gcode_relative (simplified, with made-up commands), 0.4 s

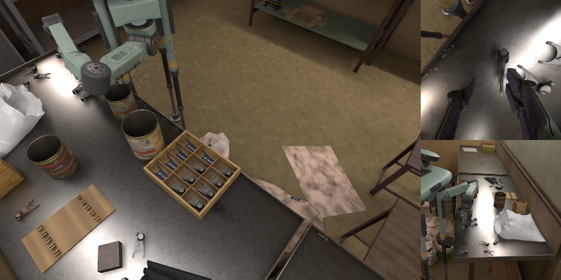R 161 -328 45, 0 0 -100, 95 -30 0, 50. Base. Camera 1289 -87 840, -53 20 -82, 37 93 -1

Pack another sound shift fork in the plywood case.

G91 G1 X-12.7 Y4.3 Z-0.9
